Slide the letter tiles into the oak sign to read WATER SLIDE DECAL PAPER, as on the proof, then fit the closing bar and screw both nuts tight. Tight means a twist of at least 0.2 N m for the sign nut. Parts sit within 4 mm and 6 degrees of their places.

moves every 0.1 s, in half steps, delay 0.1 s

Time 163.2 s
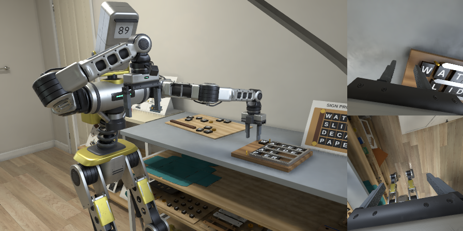C514 R471556486500600500429500430110e411530459 L594623602500600500569500428048e535555563

L503504497
L507500490
L515500486
L521500480
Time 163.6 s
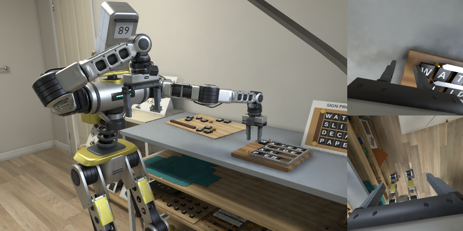C514 R471556486500600500429500430110e411530459 L596624600500600500570500428048e535557564

L524500476
L524500472
L523500474
L523500476
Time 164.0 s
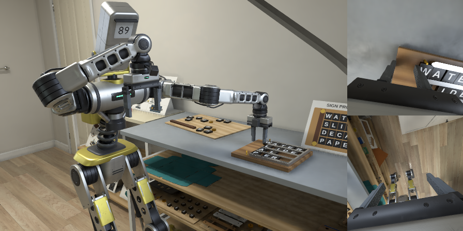C514 R471556486500600500429500430110e411530459 L600624595500600500570500428048e536558565

L521500481
L513500487
L506500494
hold
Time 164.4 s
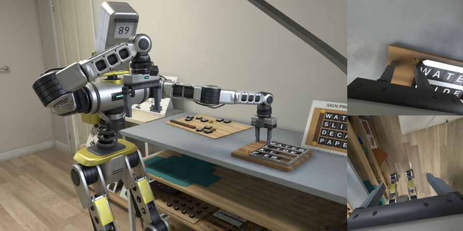C514 R471556486500600500429500430110e411530459 L604624592500600500570500428048e537558567

hold
L497500503500500500492
L496494507
L496472505
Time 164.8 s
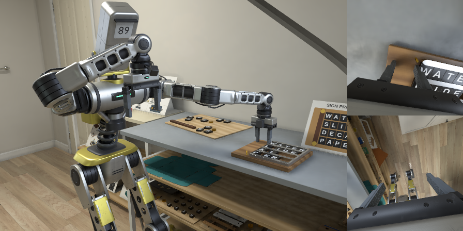C514 R471556486500600500429500430110e411530459 L603624592500600500570500428040e537558567

L497448503e496466492
L494444506500496500500e496462492
L486452518500488500500
L469474545500472500500
